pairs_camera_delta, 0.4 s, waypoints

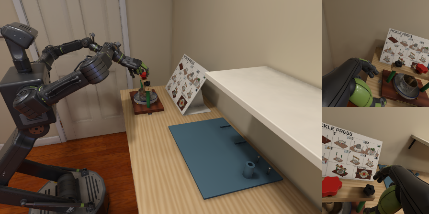R -121 -187 1116, 27 68 68, 95 -11 -28, 71, tips 14 4 125, 24 90 125, 7 90 126, -10 40 65, -22 39 59. L -338 -330 1362, 50 85 -19, -76 32 -56, 56, tips 15 -12 124, 24 -82 125, 7 -82 125, -10 -40 66, -21 -39 60. Base. Camera 637, -1 -87 -50

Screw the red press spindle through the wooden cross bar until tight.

R: position x=-11 y=+41 z=-77 rotation rx=+12.9 ry=+5.8 rz=+2.6 grip=+1 thumb thumb_x=+0 thumb_y=+0 thumb_z=+0 index index_x=+0 index_y=-1 index_z=+0 middle middle_x=+0 middle_y=+0 middle_z=+0 ring ring_x=+0 ring_y=-1 ring_z=+1 little little_x=+0 little_y=+0 little_z=+1 | L: position x=+0 y=+0 z=+1 rotation rx=+0.0 ry=+0.0 rz=+0.0 grip=+1 thumb thumb_x=+0 thumb_y=+0 thumb_z=+0 index index_x=+0 index_y=+0 index_z=+0 ring ring_x=+0 ring_y=+0 ring_z=-1 little little_x=+0 little_y=+0 little_z=+0 | base forward=+0 left=+0 turn_left=+0.0
